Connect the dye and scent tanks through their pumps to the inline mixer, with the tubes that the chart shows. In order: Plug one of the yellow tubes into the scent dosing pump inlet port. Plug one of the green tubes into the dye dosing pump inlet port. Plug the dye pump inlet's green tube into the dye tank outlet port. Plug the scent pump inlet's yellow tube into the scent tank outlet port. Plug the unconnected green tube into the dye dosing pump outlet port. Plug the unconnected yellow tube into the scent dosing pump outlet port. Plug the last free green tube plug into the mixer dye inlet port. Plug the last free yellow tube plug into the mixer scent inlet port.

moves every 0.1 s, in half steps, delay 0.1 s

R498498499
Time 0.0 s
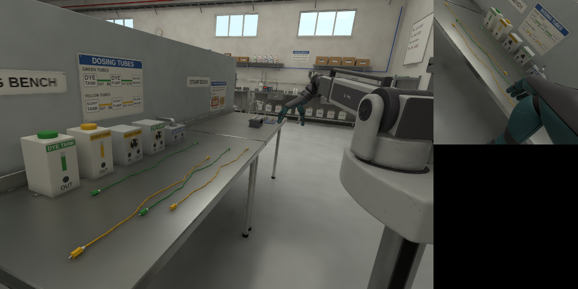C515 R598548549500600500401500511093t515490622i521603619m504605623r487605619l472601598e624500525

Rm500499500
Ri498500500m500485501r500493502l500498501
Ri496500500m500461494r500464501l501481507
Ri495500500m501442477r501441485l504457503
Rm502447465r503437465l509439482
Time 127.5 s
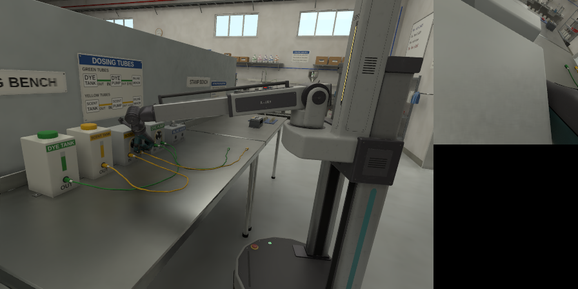C515 R410598543477597495547515587000t516536604i519559604m507533570r492529564l483531556e436541519

hold
Rt502513491i502487491l500500501
Rt501505497i501495497
Rt500499500i499500500r500500499l501500500
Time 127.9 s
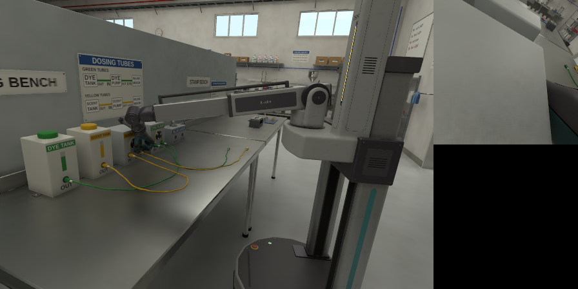C515 R410598543477597495548515587000t516536604i520559604m507533570r492529564l483531556e436541519

R499500502i499501500r500500499l501500500
Rt500499500r500500499
Rt500499500i500501501r499500500
Rt500496500i499503501r499500500
Rt500492501i498508501m500500505r500500503l500499504
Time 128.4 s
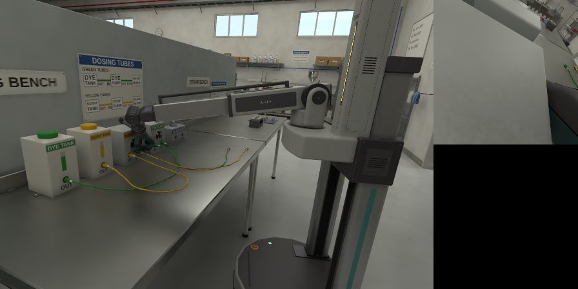C515 R410598543477597495548515587000t516534605i519561605m507533570r492529564l483531556e436541519

Rt501489500i498512501m500501511r500501507l500500508
Rt501489500i499509500m500502511r500501505l500499508
Rt502492500i500503500m499502510r499502509l500501509
Rt501495499m499503507l500501505
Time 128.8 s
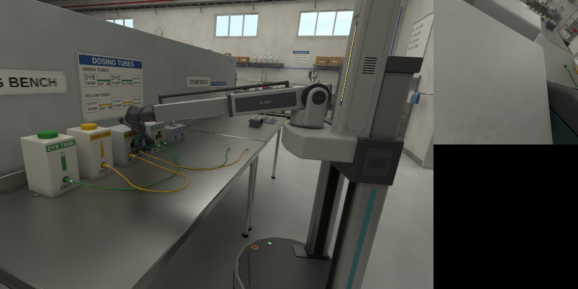C515 R410598543477597495548516587016t517522605i517572605m507534581r492530571l482530564e436541519

Rt501498499i500498500m500502505r499502506l500501504
Rt501500498l500501502
Rt501501498m500501502l500501502
Rt500501498r500500501l500501502
Rl500501502
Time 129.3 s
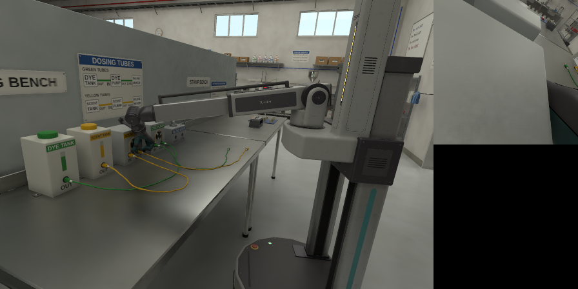C515 R410598543477597495548516587014t518524604i517570605m506536586r491531578l482532569e436541519

Rt499500499l500501502
Rt499500499
R502496501
R503494500t500501500
R507488498
R512480495t500501501
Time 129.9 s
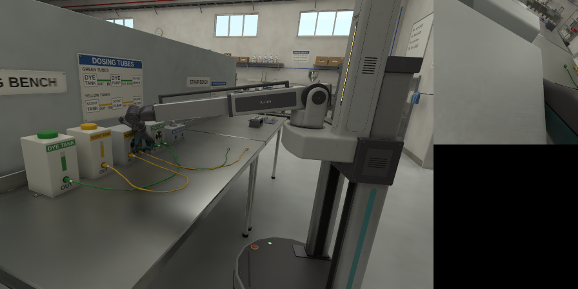C515 R410597543478597495548516587013t517525603i517570605m506536586r491531578l482532570e437539519

R523472491
R537468487
R558464478
R576460470
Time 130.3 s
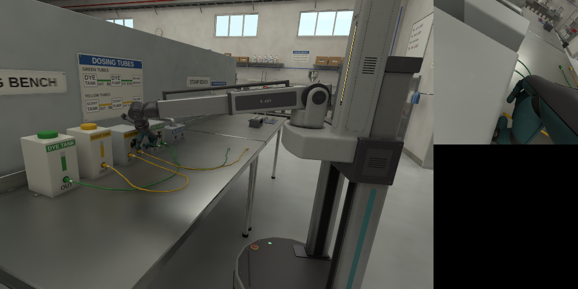C515 R417590540477597495548516587013t517525604i517570605m506536586r491531578l482532570e445533515

R583454468
R577452468
R559458477
R540470484
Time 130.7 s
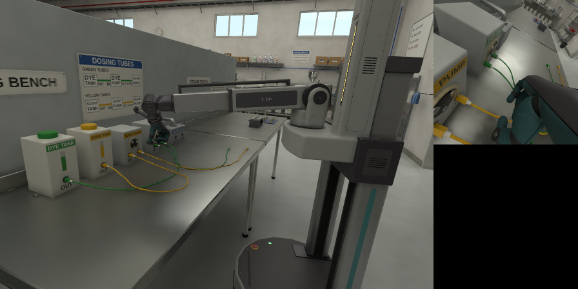C515 R434580533477597495548516587013t517525604i517570605m506536586r491531578l482532570e462524510

R519484493
hold
R499500502
hold
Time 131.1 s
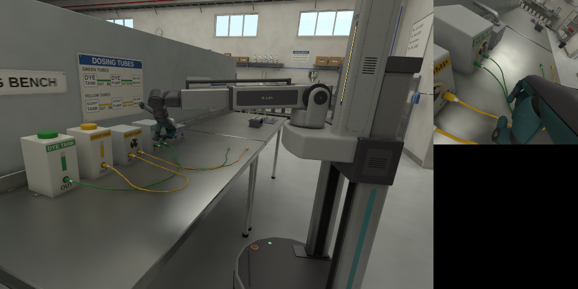C515 R438577531477597495548516586013t517525604i517570605m506536586r491531578l482532570e464522509

hold
Rt500498503i499504505
Rt501489511i498514512
Rt500477517i498526514
Rt497470515i499526509
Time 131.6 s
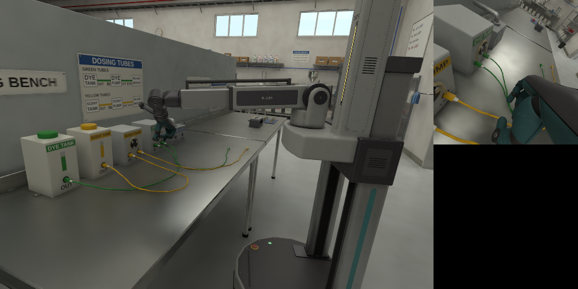C515 R438577531478597495548515586023t518520611i516578614m506536587r491531578l482532570e464522509

Rt498476507i500520501
Rt498485501
hold
hold
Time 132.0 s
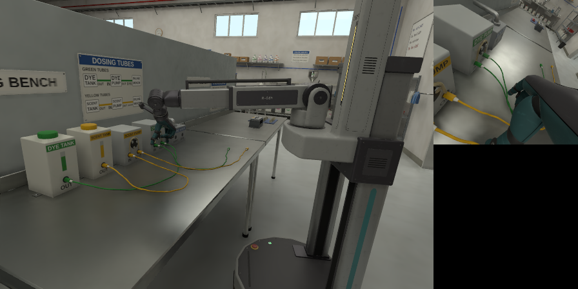C515 R438577531478597495548515586063t516492622i515603619m506536587r491531578l482532570e464522509

R505504494503496497500t499503500i500499500
R510506488505490494500t500507500i500495501
R512506486506484490500t500510500i500492502
R509506487506480487500t500511500i500491503
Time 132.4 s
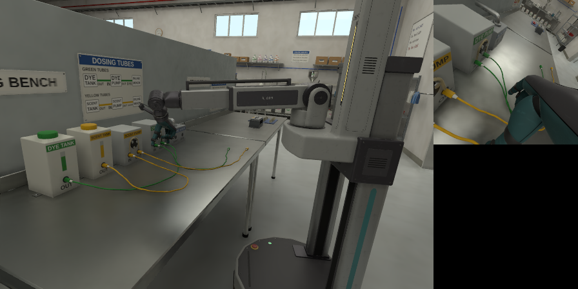C515 R440578529481598496543512589058t515495622i515600619m506536587r491531578l482532570e466524505

R509508487509476484500t500511500
R509508487510472482500t500511500i500496501
R510508485510472482500t500510500i500495501
R510508485510472482500t500508500i500493501
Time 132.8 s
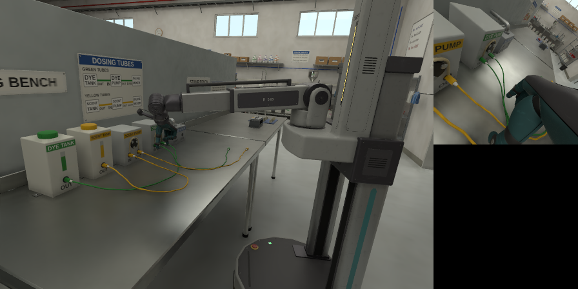C515 R442579526494600501526501597041t515508622i515592622m506536587r491531578l482532570e467527499

R509508487510472482500t500506500i500492501
R509508487511472483500t500504500i500491501
R510508485511470483500t500503500i500490500
R510508485511470481500t500503500
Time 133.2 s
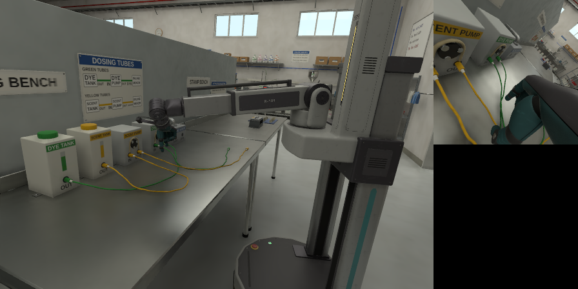C515 R445581522507599509504491599029t515515622i516583623m506536587r491531578l482532570e470531493

R510508485511472481500t500504500
R510508485510472482500t500506500i500495500
R510508485510472482500t500506500i500495500
R510508485510472482500t500501500
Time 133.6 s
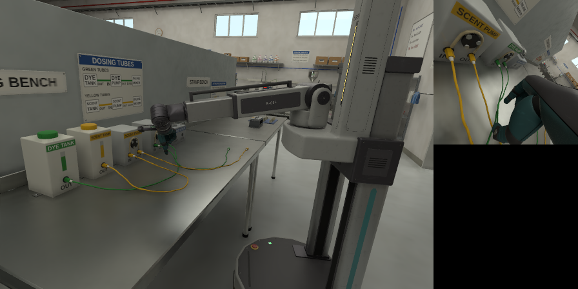C515 R448583519519596522477483596019t515521622i516574623m506536587r491531578l482532570e473534487

R510508485510472482500t499500500i499498500
R510508485510472482500i499502500
R510510485510472482500t500509498i500493500m500499499r500499498l501500500
R512510486510472482500t500501500i500501500m500500501r500500499l500500501
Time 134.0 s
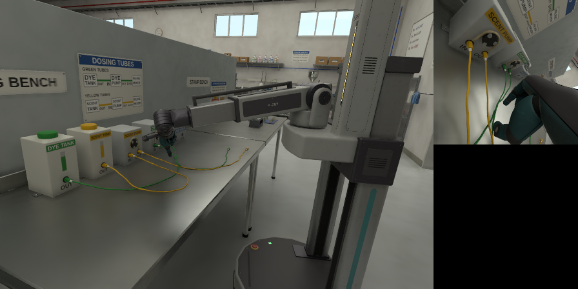C515 R451584516525591532457481588018t515522622i515573623m506536587r491531578l482532570e478538482

R511508483510472482500t500503499i500498500m500500501
R511508483510470482500t500497501i500502500m500500501
R512510486510470482500
R512510486510472482500
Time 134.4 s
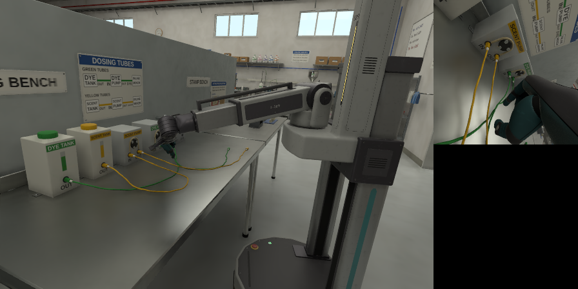C515 R454586512529584546435482574014t515524622i515571623m506536587r491531578l481532570e484542477

R512508486510472482500
R511508483510472482500
R513510485510472482500
R512510486510472482500
